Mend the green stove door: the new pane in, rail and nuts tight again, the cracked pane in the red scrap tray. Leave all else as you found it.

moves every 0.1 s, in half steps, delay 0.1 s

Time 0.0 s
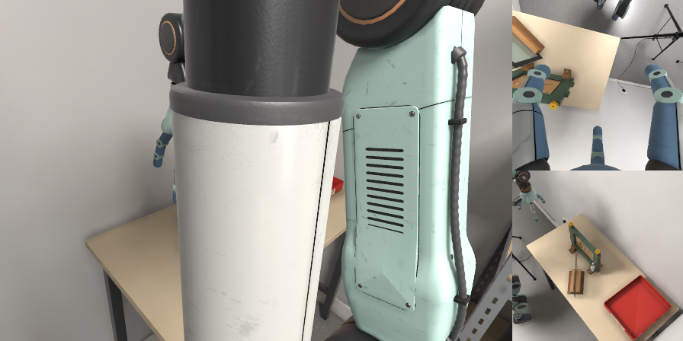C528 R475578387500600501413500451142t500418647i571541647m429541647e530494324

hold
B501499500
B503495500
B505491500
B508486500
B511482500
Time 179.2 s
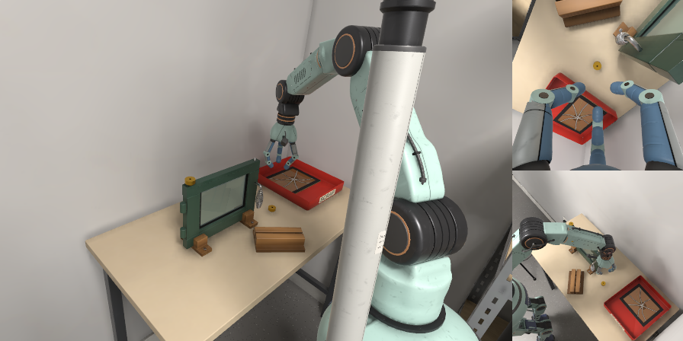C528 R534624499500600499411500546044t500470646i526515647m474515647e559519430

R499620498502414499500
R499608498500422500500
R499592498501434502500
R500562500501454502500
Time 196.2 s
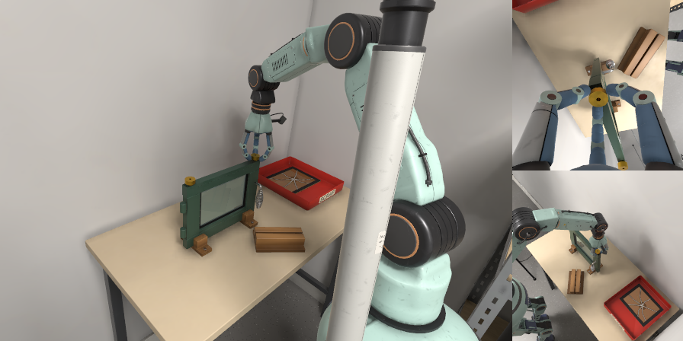C528 R512610486500600500513500401028t500479647i520511647m481511647e552512419

R500500500501478502500t500503498i496498498m504498498
R500500500500496500500t500507496i491495495m509496495
R500500500t500511494i487492492m514493492
R500498500500508500500t500511495i487492493
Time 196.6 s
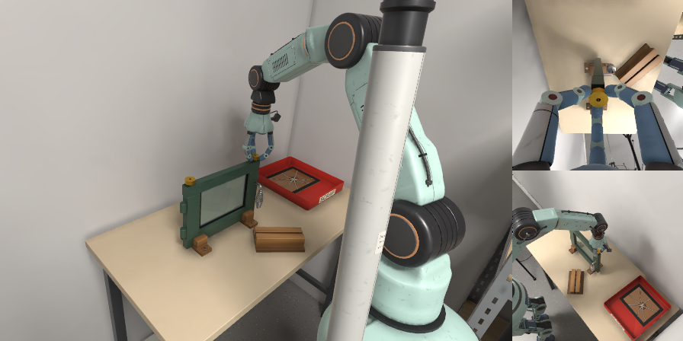C528 R512610486500600500532500405024t500481646i518510646m482510646e553512419

R500498500500550500500t500507497i492494496m509496496
R500498500500596500500m509496496
R500498500500616500500i490495496m509494496
R500498500500618500500t500509497i488495495m510493495
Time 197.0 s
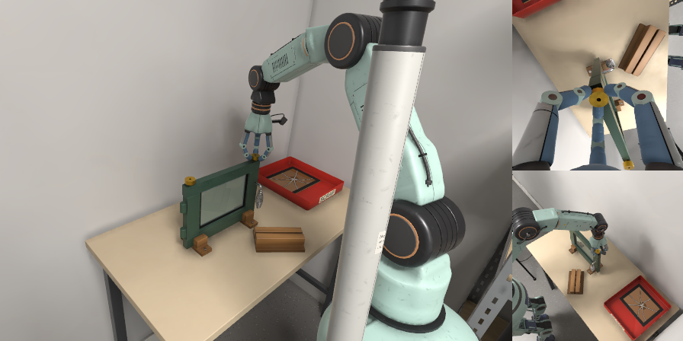C528 R512610486500600500484500401024t500481646i519509646m483511646e553512419

R499498498499618498500t500510496i486495494m511492494
R499498498499618498500i485494493
R499498498500618500500i485495493m511492494
R497498499500616500500
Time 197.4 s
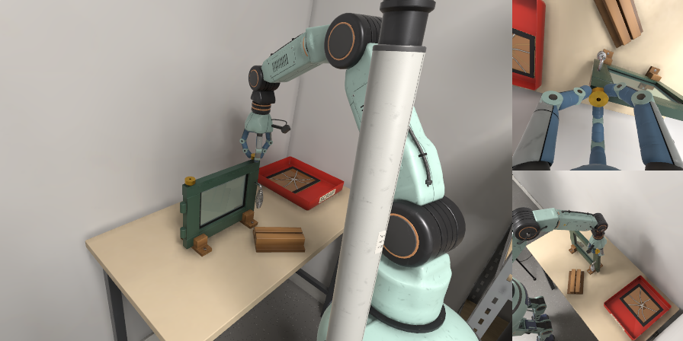C528 R512610486500600500413500450023t500481646i519509646m483510646e553512419

R498498501500618500500t500511495
R498498501500618500500
R498498501500618500500
R497498502500618500500
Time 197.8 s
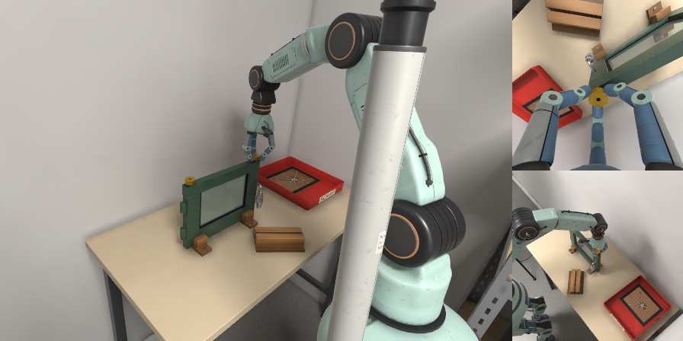C528 R512610486500600500407500537023t500481646i518509646m483510646e553512419

R497498502500618500500
R497498504502618499500
R499498503502616499500
R499498503500618500500i486496494m511492494
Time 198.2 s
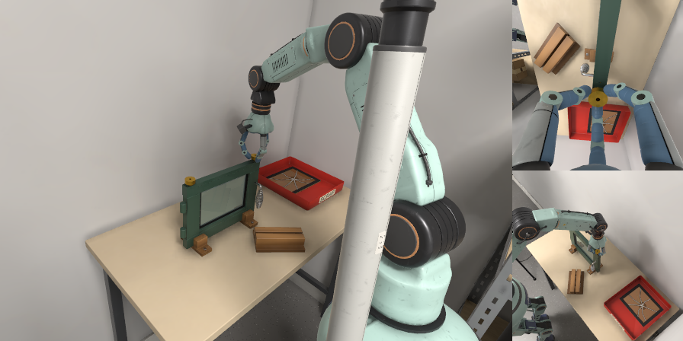C528 R512610486500600500471500596023t500480646i518508646m483509646e553512419

R499498503500618500500
R499498503500618500500
R499498503502618499500
R502498503502618499500
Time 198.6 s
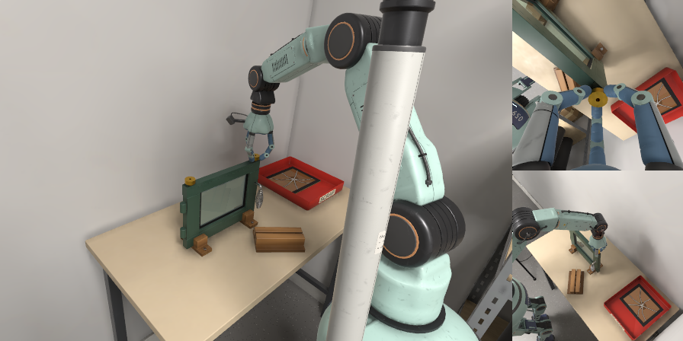C528 R511610486500600499557500582023t500481646i517509646m482509646e552512419

R502498503500618500500
R501498502500616500500
R501498502502618499500
R501498502502618499500t500509496i491496496m510495495
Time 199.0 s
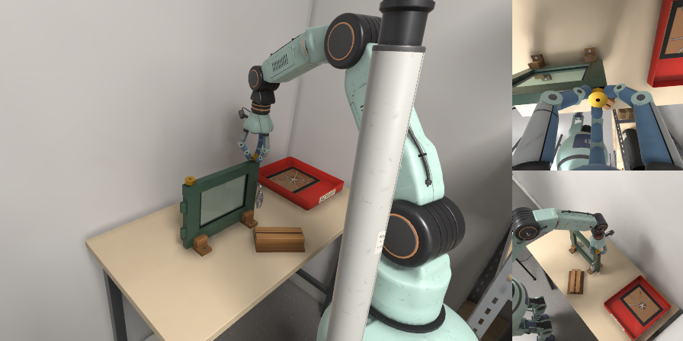C528 R511610486500600500600500508023t500481646i517510646m482509646e553512419

R503498501500618500500t500503499i497498499m504498499
R502498499499602498500t500499500i501500500m499500500
R500498500499520498500t500496500i503502500m497501500
R500500500500430500500t500495500i504503500m496502500
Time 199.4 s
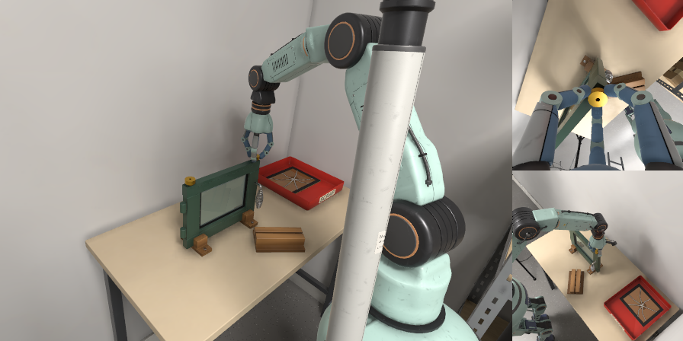C528 R512610486500600500578500438026t500479647i518509646m480510647e553512419

R500500500501390502500t500492500i506504500m494504500
R500500500500382500500t500495500m497503500
R500500500500382500500i503502500
R500500500498382501500m500501500
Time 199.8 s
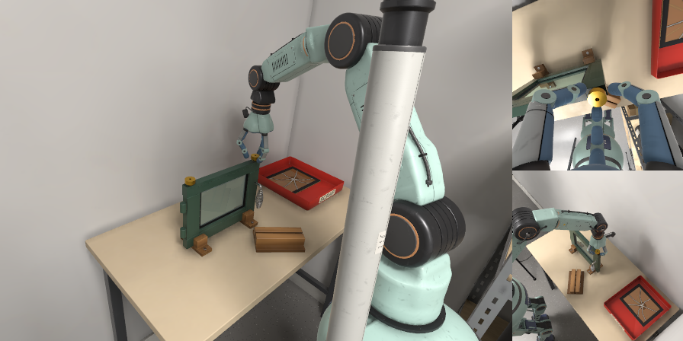C528 R512610486500600500599500513039t500472647i524513646m476513647e553512419

R500500500498382501500
R500500500501382502500
R500500500501382502500
R500500500500384500500
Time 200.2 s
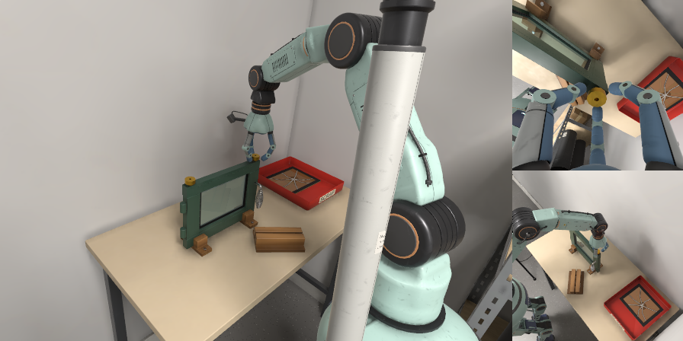C528 R512610486500600500551500586040t500472647i524514646m476514647e553512419

R500500500500382500500
R500500500500382500500m501500500
R500500500500382500500t500504499i495498499m505498499
R500500500500382500500t500502500i498499500m502499500
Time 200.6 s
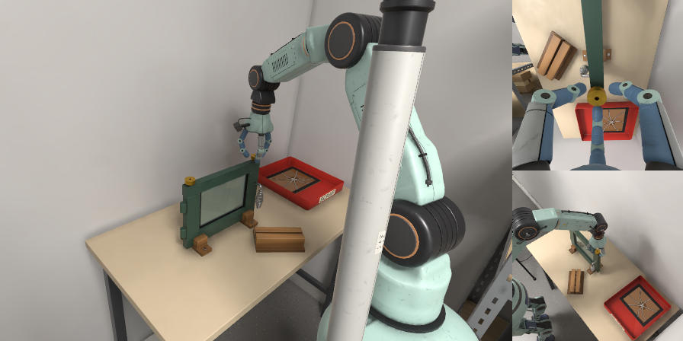C528 R512610486500600500465500594039t500472647i524514646m476514647e553512419

R500500500500384500500t500504499i495497498m505497498
R500500500500382500500t500499500i501500500m499500500
R500500500500382500500t500500501i501500501
R500500500500382500500t500499501m498501501
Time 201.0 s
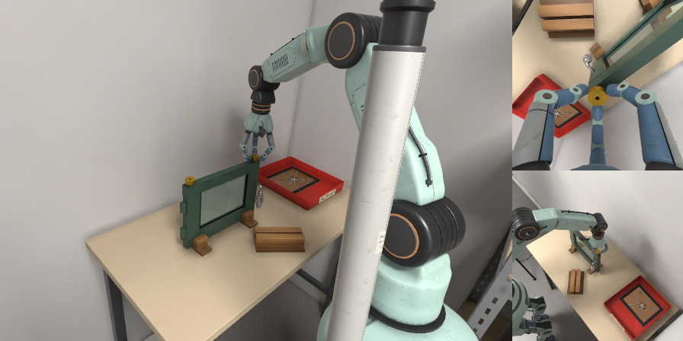C528 R512610486500600500405500531033t500475646i521512645m479512646e553512419

R500500500500382500500
R500500500500382500500
R500500500500382500500
R500500500500384500500
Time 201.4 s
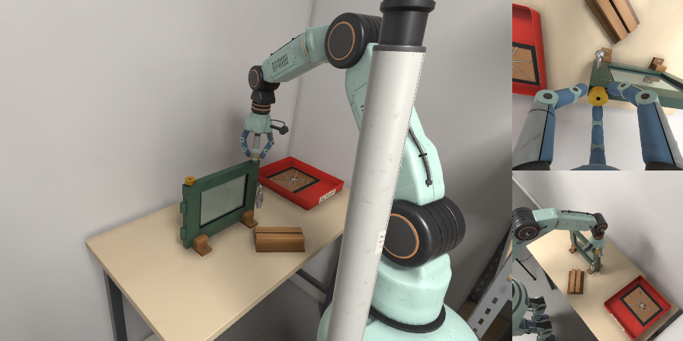C528 R512610486500600500417500445035t500474647i522513647m478513646e553512419

R500500500500384500500
R500500500500382500500t500506500i495498500m504498500
R500500500500382500500
R500500500500392500500t500506500i495497500m504498500
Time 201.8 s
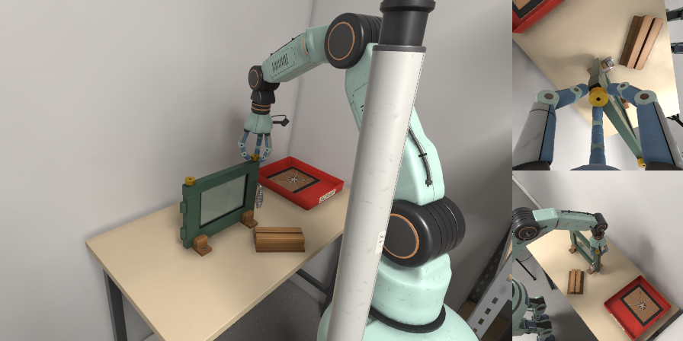C528 R512610486500600500491500400031t500477647i521512647m479512647e553512419

R500500500500436500500t500504500i495497500m504498500
R500500500500490500500t500502499i498499499m501500499
R500500500500550500500t500505497i494496496m506497497
R500500500500596500500t500510495i489493493m511494494
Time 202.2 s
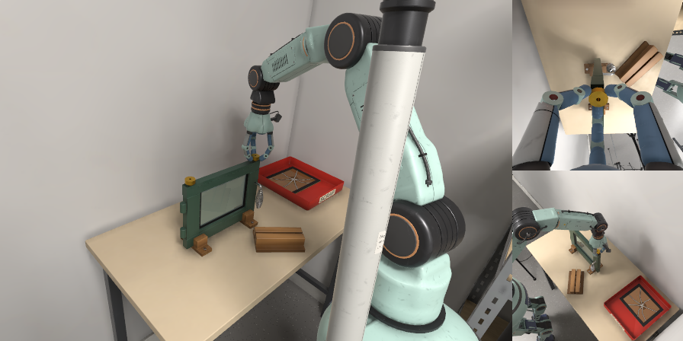C528 R512610486500600500522500402026t500480647i518510647m481511647e552512419

R500500500500614500500t500512494i485493492m514492493
R499498498500616500500t500511495i485494493m512492494
R499498498500618500500m512491494
R497498499500618500500m511491494
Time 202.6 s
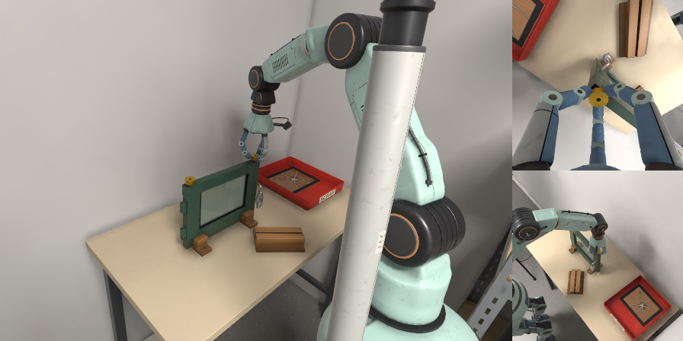C528 R512610486500600500441500420023t500481646i518509646m483511646e553512419

R497498499500616500500
R498498501500616500500
R498498501500616500500
R498498501500616500500i484496493
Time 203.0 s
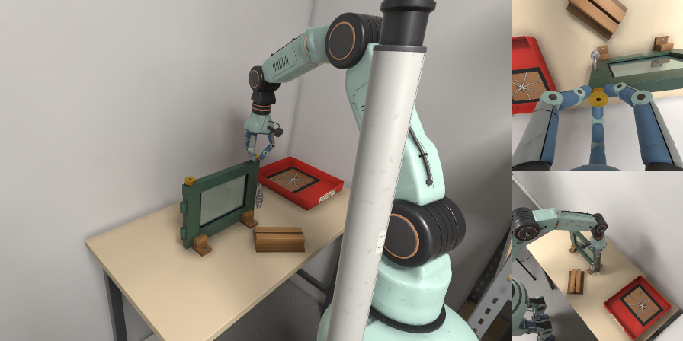C528 R512610486500600500400500496023t500481646i518509646m483510646e553512419

R497498502500616500500
R497498502500618500500
R497498504500618500500
R499498503500618500500
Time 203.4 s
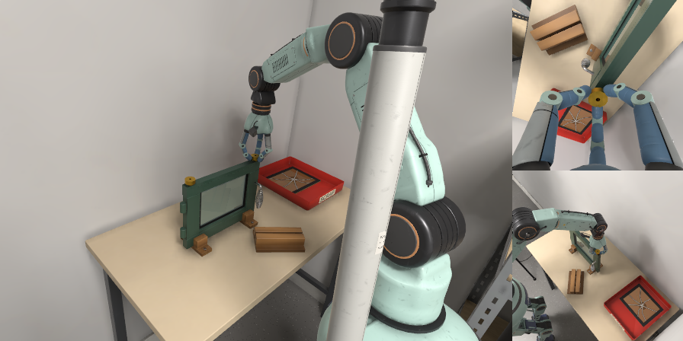C528 R512610486500600500434500575023t500481646i517509646m483509646e553512419

R499498503500618500500
R499498503500616500500
R499498503500616500500
R500498504502618499500
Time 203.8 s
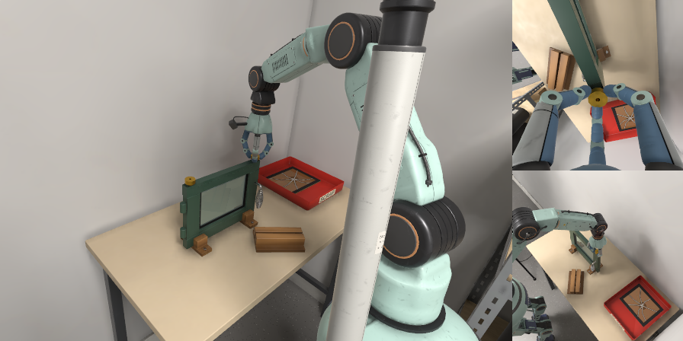C528 R512610486500600500516500599023t500481646i517509646m482509646e553512419

R502498503502618499500
R501498502500618500500i486497494
R501498502500618500500
R501498502500618500500
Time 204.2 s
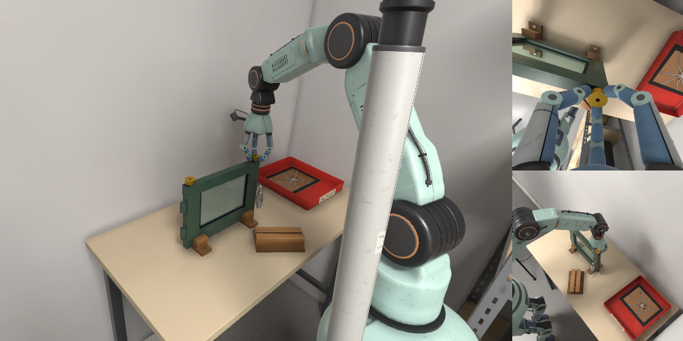C528 R511610486500600500587500549023t500481646i517509646m482509646e553512419

R503498501500616500500
R503498501499618498500t500509497i490496496m510494496
R502498499499616498500t500503499i497499499m504498499
R502498499502608499500t500499500i501500500m499501500
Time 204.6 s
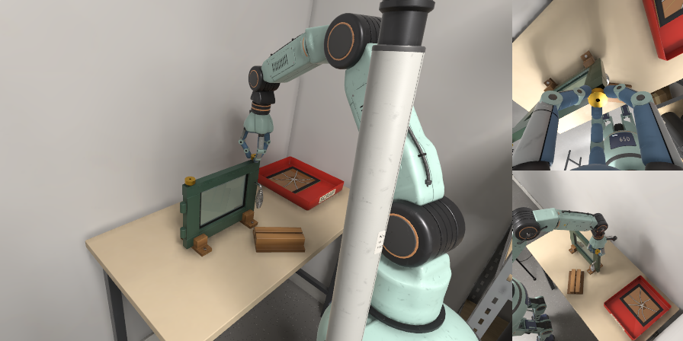C528 R511610486500600500593500463024t500481646i517510646m481509646e553512419

R500500500502566499500t500497500i502502500m497501500
R500500500500524500500t500495500i504503500m496502500
Rt500493500i506504500m494503500
Rm497503500
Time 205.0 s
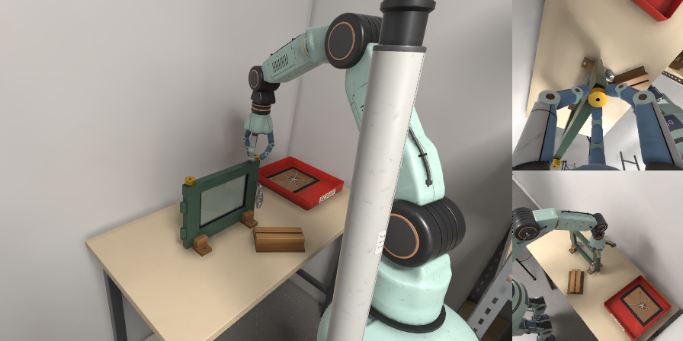C528 R512610486500600500570500429031t500476647i520512646m478511646e553512419

hold
R500500500500492500500
R500500500500450500500
R500500500500406500500
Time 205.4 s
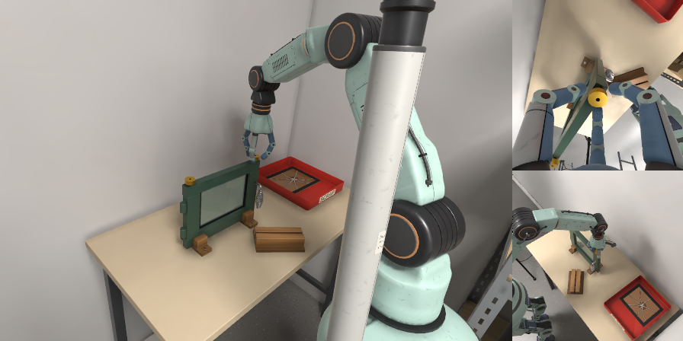C528 R512610486500600500576500434040t500472647i524514647m476514646e553512419

R500500500500388500500
R500500500500384500500
R500500500500382500500
R500500500500382500500
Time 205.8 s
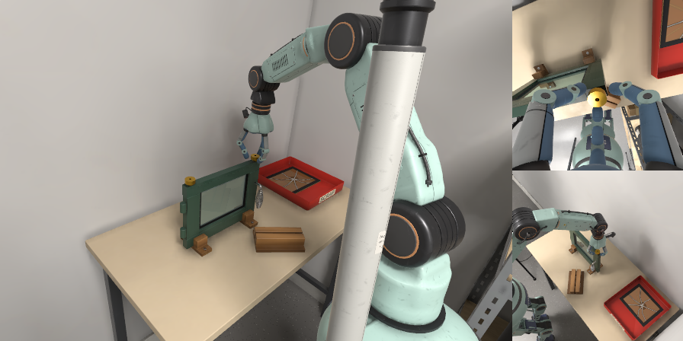C528 R512610486500600500599500513040t500472647i524514647m476514646e553512419

R500500500498382501500
R500500500498382501500
R500500500501382502500
R500500500501382502500
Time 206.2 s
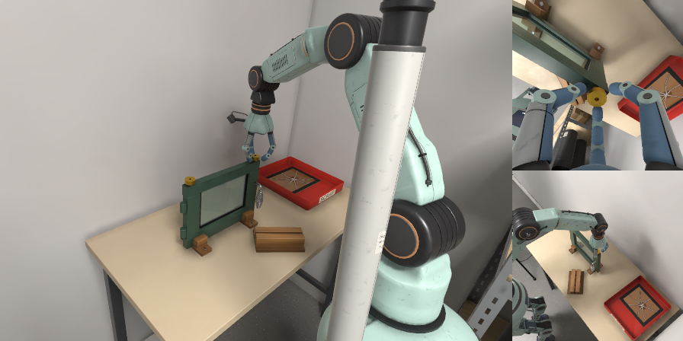C528 R512610486500600500551500586040t500472647i524514647m476514646e552512419

R500500500500384500500
R500500500500382500500t500501500
R500500500500382500500t500505498i494497498m506497498
R500500500500384500500t500502500i498499500m502499500
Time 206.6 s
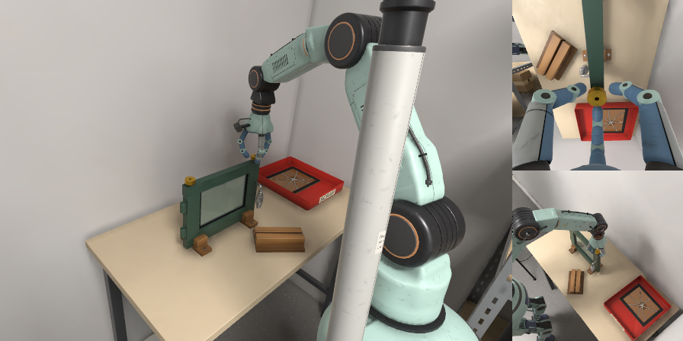C528 R512610486500600500464500593039t500473647i524514647m476514646e553512419

R500500500500384500500t500505498i493496497m507496497
R500500500500380500500t500498501i501500501m499501501
R500500500500382500500t500499501
R500500500500382500500
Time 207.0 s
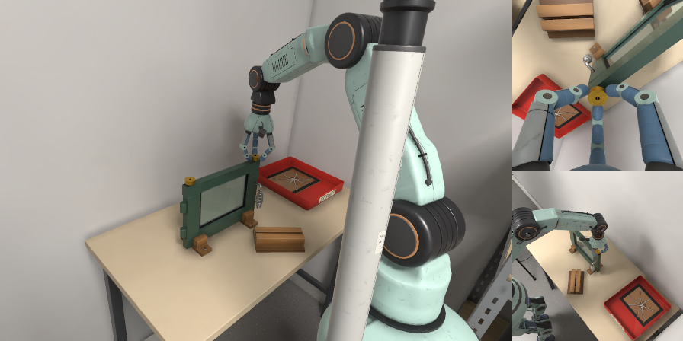C528 R512610486500600500405500531031t500475646i520512645m480512645e553512419

R500500500500382500500
R500500500500382500500
R500500500500384500500
R500500500500382500500
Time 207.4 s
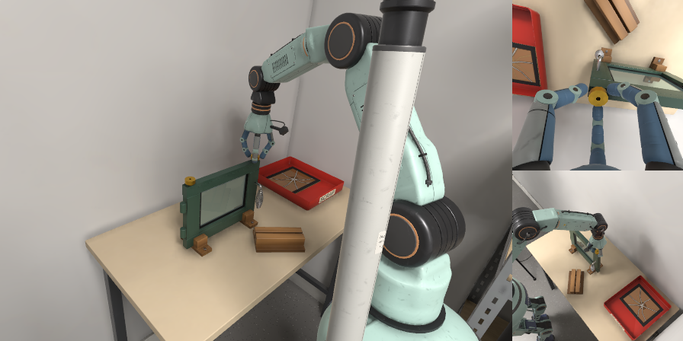C528 R512610486500600500416500445035t500474647i522512647m478513646e553512419

R500500500500382500500
R500500500500382500500t500505500i496498500m504497500
R500500500500384500500
R500500500500390500500t500506500i495498500
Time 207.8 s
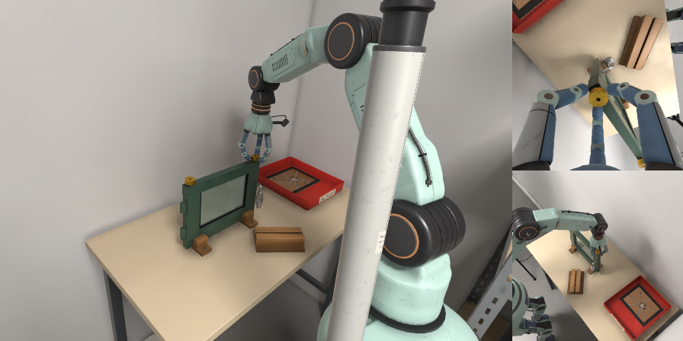C528 R512610486500600500490500400031t500477647i520512647m480512647e552512419

R500500500500434500500t500505500i495498500m504498500
R500500500500492500500t500503498i496498498m504498498
R500500500500552500500t500509496i489493494m513494494
R500500500500596500500t500514492i482489489m520490489
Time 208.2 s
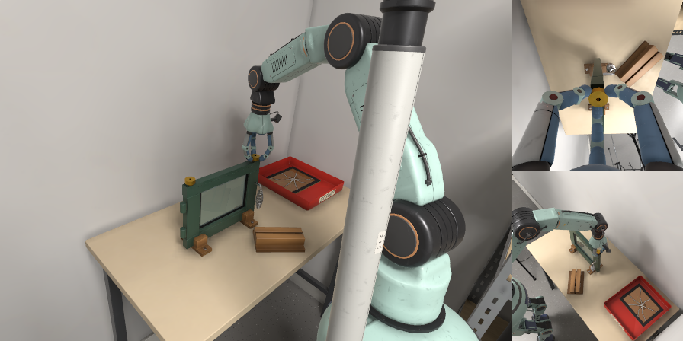C528 R512610486500600500521500402025t500480647i518510647m482510647e552512419

R500498500500612500500t500514493m518490490
R500498500500616500500t500515492i480489488m519489489
R500498500500618500500t500514493
R500498500500616500500
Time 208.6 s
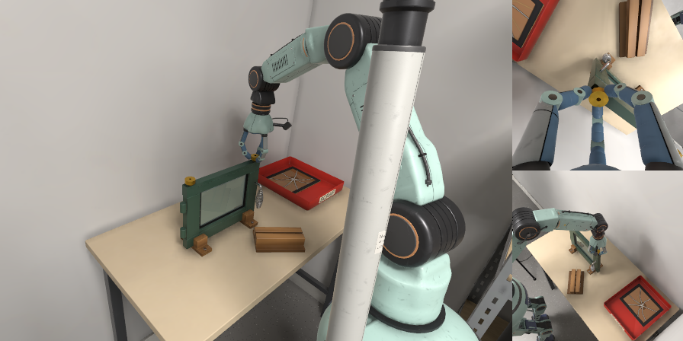C528 R512610486500600500441500419022t500481646i518510646m483509646e552512419

R500498500500618500500
R500498500500618500500
R497498499499616498500
R498498501499616498500
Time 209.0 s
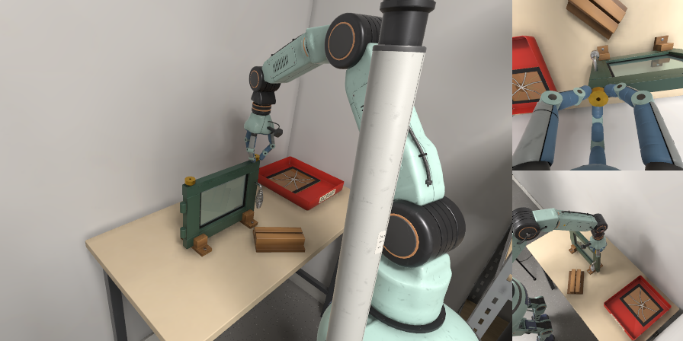C528 R512611486500600500400500495022t500481646i518509646m484509646e553512419

R498498501500618500500t500515493i479491489m518491490
R498498501502618499500
R498498501502616499500
R498498501500618500500
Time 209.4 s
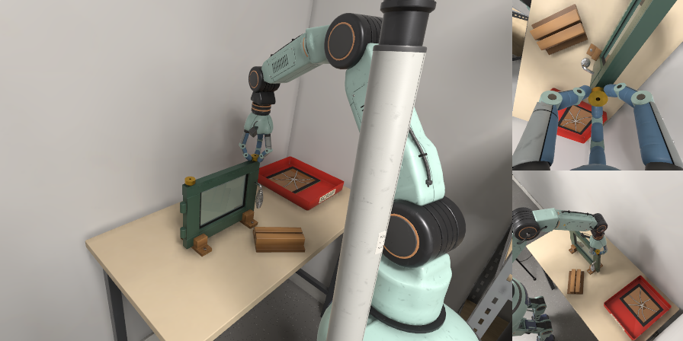C528 R512611486500600500433500574022t500481646i518509646m484508646e552512419

R498498501500618500500
R498498501500616500500
R499498503500618500500
R499498503500618500500
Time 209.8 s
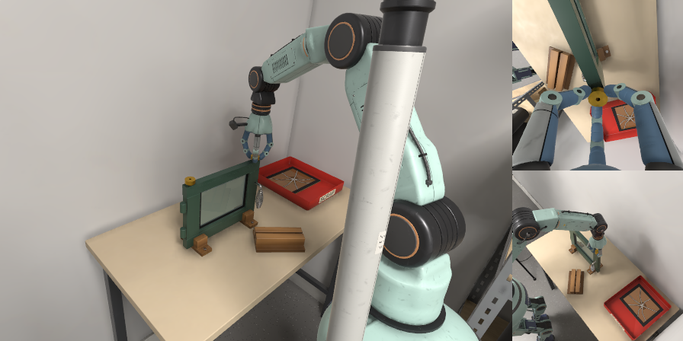C528 R512611486500600500517500599022t500481646i517509646m483508646e553512419

R499498503500618500500
R499498503502618499500
R499498503501618497500
R501498502500616500500i478499490m515484489
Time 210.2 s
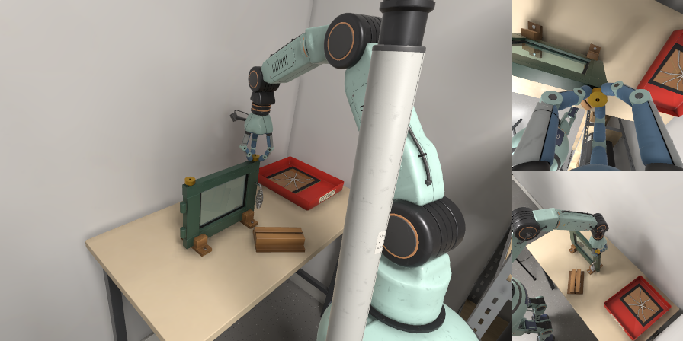C528 R511611486500600500587500549022t500482646i518503645m486514646e552512419

R501498502500616500500i477501490m513480489
R503498501500620500500i477503490m512478489
R503498501502620499500i476505490m510476489
R502498499499610498500i476508491m509473489
